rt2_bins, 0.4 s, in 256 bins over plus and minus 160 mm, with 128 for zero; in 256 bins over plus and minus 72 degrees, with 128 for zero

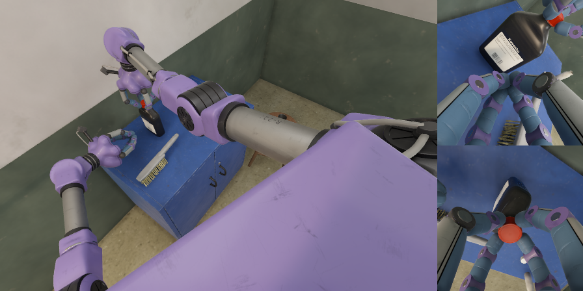R 800 -166 205, 9 0 -100, 5 -100 0, 28, tips 0 -22 180, 23 0 178, 0 26 180, -26 0 180. L 728 -52 128, 46 -80 -38, 19 -33 93, 6, tips 0 10 180, 9 -3 180, 0 -16 181, -9 -3 180. Camera 79 -41 839, 47 -33 -82, -57 -82 0

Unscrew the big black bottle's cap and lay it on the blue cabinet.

0 128 127 121 128 128 134 237 128 128 128 128 128 128 128 128 128 128 128 128 128 128 128 128 128 128 254 128 128 128 128 128 128 128 128 128 128 128 128
